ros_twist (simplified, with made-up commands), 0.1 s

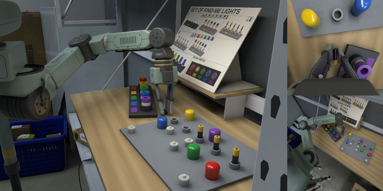R 677 13 22, 1 -18 -98, -100 -10 0, 13. Base. Camera 426 -828 376, 19 92 -33, 98 -20 -1

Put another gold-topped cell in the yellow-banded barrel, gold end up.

twist: {linear: {x: 0.041, y: 0.007, z: 0.007}, angular: {x: 0.00, y: 0.00, z: 0.00}}
gripper: {position: 0.007}
cmd_vel: {linear: {x: 0.000, y: 0.000}, angular: {z: 0.00}}
